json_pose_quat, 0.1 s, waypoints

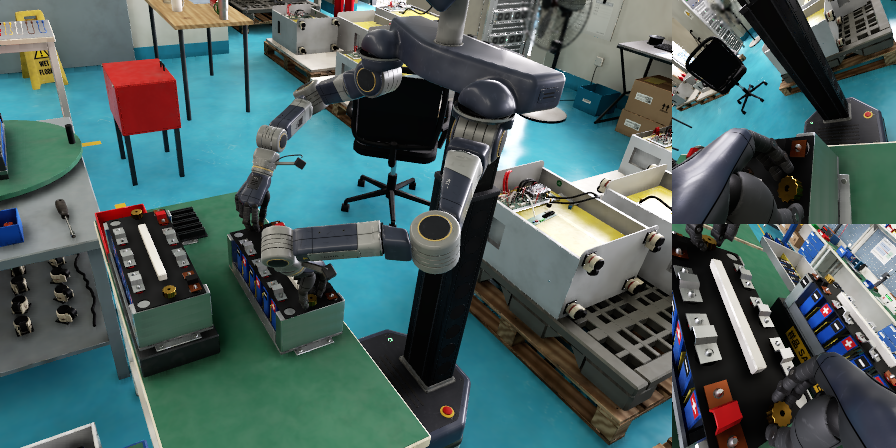R 455 -166 134, 0 2 -100, 77 64 1, 22, tips 15 27 125, 24 63 126, 6 64 126, -10 40 66, -21 39 60. L 449 167 134, 0 0 -100, 82 57 1, 33, tips 15 -23 124, 24 -71 125, 6 -71 125, -10 -40 66, -21 -39 60. Base. Camera 869 1010 962, -41 -73 -55, -89 46 6
{"right": {"position": [0.455, -0.166, 0.134], "rotation": [0.002, -0.425, -0.905, -0.008], "gripper": 0.022, "thumb": [0.015, 0.027, 0.125], "index": [0.024, 0.063, 0.126], "middle": [0.006, 0.064, 0.126], "ring": [-0.010, 0.040, 0.066], "little": [-0.021, 0.039, 0.060]}, "left": {"position": [0.449, 0.167, 0.134], "rotation": [0.002, 0.465, 0.885, 0.002], "gripper": 0.033, "thumb": [0.015, -0.023, 0.124], "index": [0.024, -0.071, 0.125], "middle": [0.006, -0.071, 0.125], "ring": [-0.010, -0.040, 0.066], "little": [-0.021, -0.039, 0.060]}, "base": [0.000, 0.000, 0.000]}

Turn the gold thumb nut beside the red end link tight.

{"right": {"position": [0.454, -0.166, 0.135], "rotation": [0.004, -0.424, -0.906, -0.008], "gripper": 0.005, "thumb": [0.018, 0.058, 0.113], "index": [0.022, 0.049, 0.121], "middle": [0.005, 0.049, 0.119], "ring": [-0.010, 0.040, 0.063], "little": [-0.021, 0.039, 0.057]}, "left": {"rotation": [0.002, 0.461, 0.888, 0.003], "thumb": [0.016, -0.023, 0.124], "middle": [0.005, -0.070, 0.125], "little": [-0.021, -0.039, 0.058]}, "base": [0.000, 0.000, -0.001]}
